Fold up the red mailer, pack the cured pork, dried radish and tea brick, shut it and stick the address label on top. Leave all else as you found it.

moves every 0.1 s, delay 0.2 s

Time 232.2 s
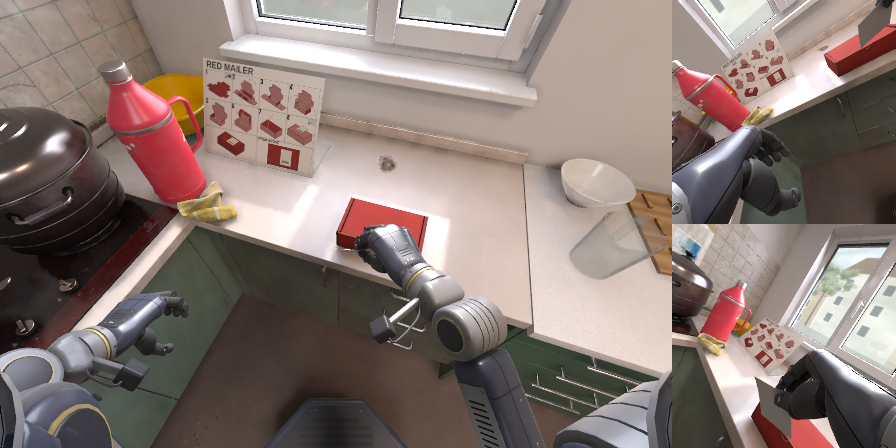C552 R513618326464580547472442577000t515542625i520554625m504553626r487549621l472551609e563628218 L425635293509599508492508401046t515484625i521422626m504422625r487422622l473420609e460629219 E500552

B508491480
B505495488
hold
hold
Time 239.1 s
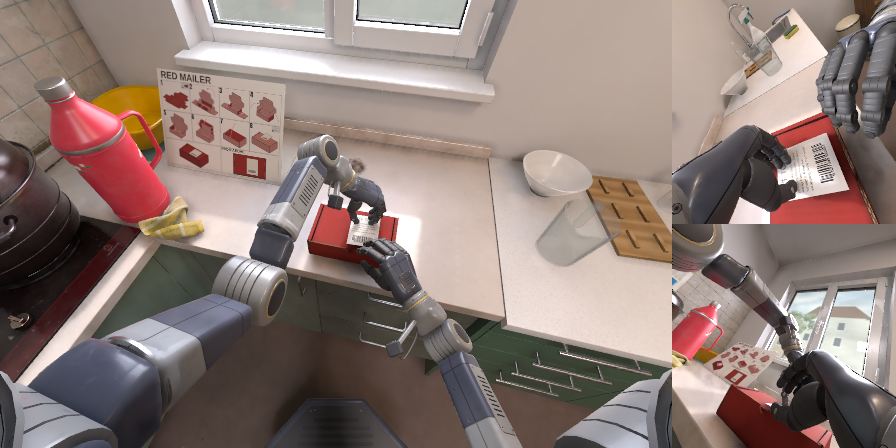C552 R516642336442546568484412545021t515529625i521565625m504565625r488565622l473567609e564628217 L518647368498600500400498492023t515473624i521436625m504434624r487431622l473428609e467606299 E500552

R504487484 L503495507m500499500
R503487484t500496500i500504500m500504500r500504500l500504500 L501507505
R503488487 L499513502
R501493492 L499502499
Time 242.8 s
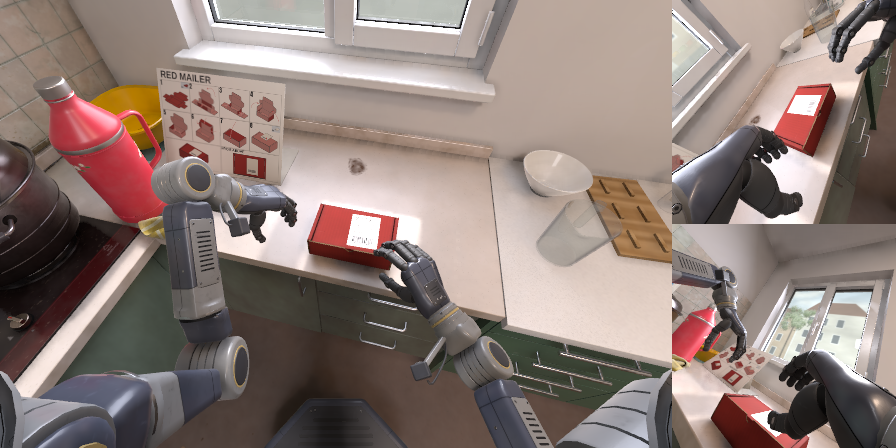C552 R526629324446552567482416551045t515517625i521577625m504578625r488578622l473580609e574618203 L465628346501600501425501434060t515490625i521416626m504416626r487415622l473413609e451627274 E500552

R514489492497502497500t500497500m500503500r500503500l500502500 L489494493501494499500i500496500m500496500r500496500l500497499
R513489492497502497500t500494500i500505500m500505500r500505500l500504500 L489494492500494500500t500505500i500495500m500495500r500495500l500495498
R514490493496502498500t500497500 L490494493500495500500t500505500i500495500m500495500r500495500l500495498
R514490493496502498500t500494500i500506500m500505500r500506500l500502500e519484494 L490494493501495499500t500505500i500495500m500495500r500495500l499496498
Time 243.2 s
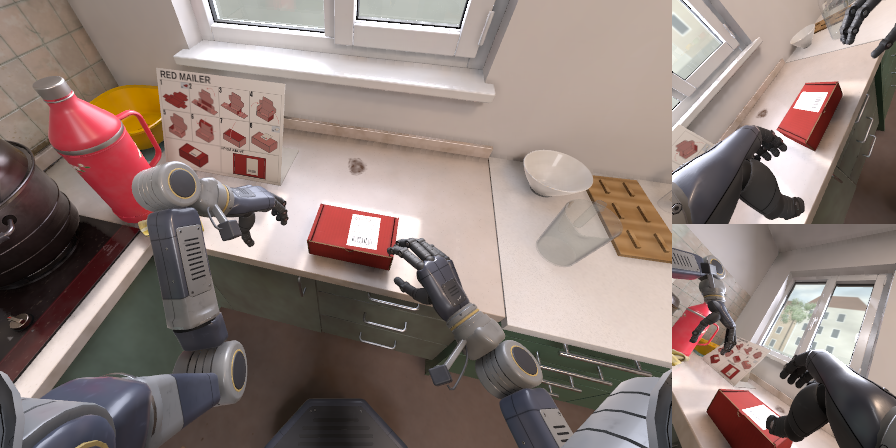C552 R532625321450558565480420556056t515511625i521582625m504583625r488583622l473585609e580612199 L461625343502600502431503427072t515496625i521410626m504410626r487409622l473408608e450628272 E500552

R513489492497502498500l500502500e519482494 L490494493501494499500t500505500i500495500m500495500r500495500l499495498
R513489492497502498500t500494500i500505500m500505500r500505500l500505498 L489494493500494500500r500496500
R514490493497502498500i500504500m501505500r500504500l500506498 L489494493500494500500t500505500i500496500m500495500r500495500l499494497
R514490493497502498500t500495500i500505500m501505500r500505500l499506498 L490494493501495499500
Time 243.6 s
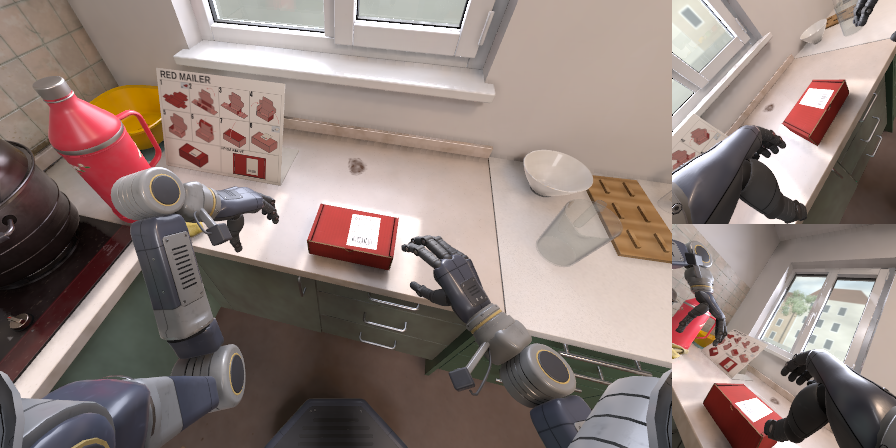C552 R538620318454563563480424561068t515505625i521589625m503588625r488589622l473589609e588604196 L456623340502600504438504422085t515503625i521403626m504403626r487403622l472404607e450629271 E500552

R512490493497502498500l499505498 L490495494501495499500
R507494495m500502500 L494497496
R502498498499501499500 L498498498
hold
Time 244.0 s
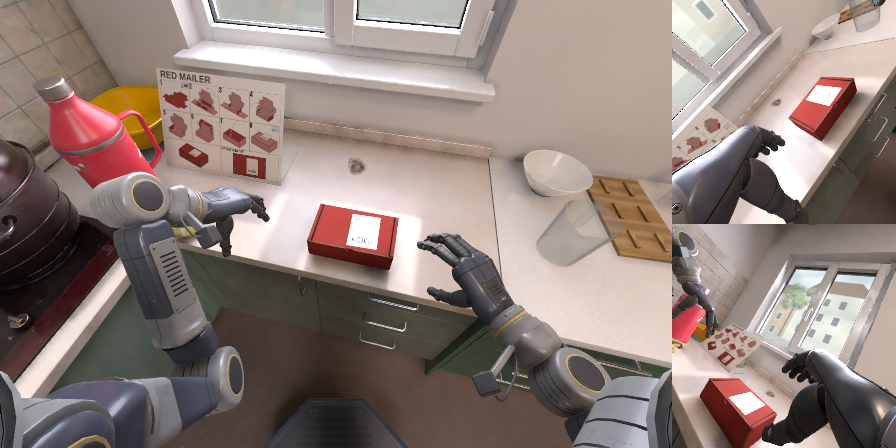C552 R544617315458567561479427565079t514500625i522594625m504594625r488595622l472595607e593597194 L452621338503600505445506417093t514507624i521400626m504399626r487399622l472402606e449629270 E500552

hold
hold
hold
hold
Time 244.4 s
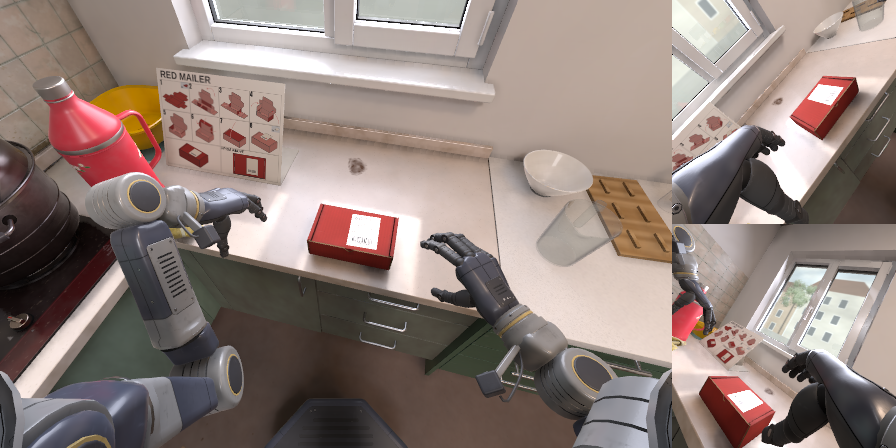C552 R544616315458568561479428566080t514499625i522594625m504594625r488595622l472595607e594596194 L452620338503600504444505417093t514507624i521400626m504399626r487399622l472402606e449629270 E500552

hold
hold
hold
hold
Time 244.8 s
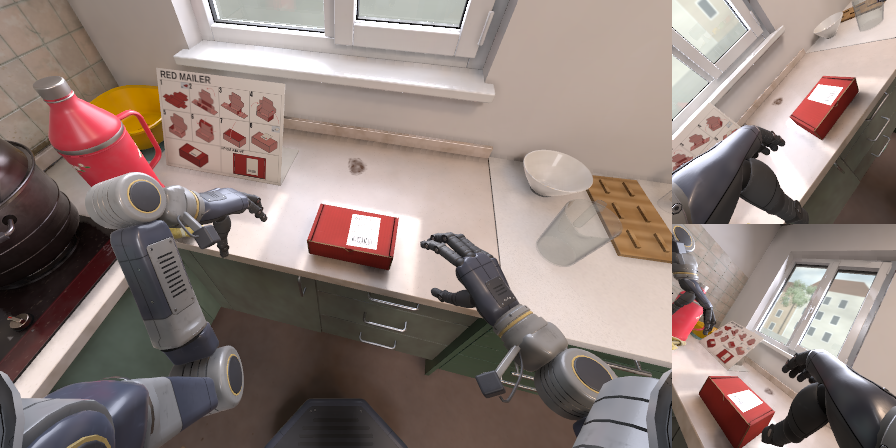C552 R544616315458568561479428566080t514499625i522594625m504594625r488595622l472595607e594596194 L452620338503600505444505417093t514507624i521400626m504399626r487399622l472402606e449629271 E500552

hold
hold
Ll500498499
hold
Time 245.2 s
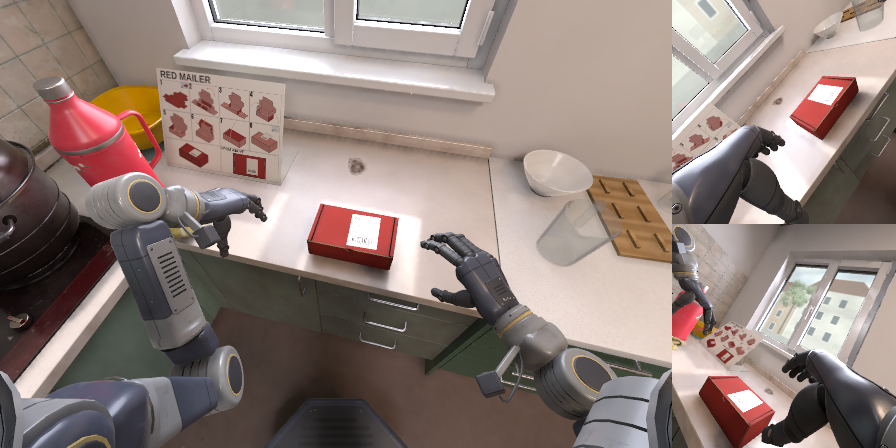C552 R544616315458568561479428566080t514499625i522594625m504594625r488595622l472595607e594596194 L452620338503600504444505417093t514507624i521400626m504399626r487399622l472402605e449629271 E500552

done
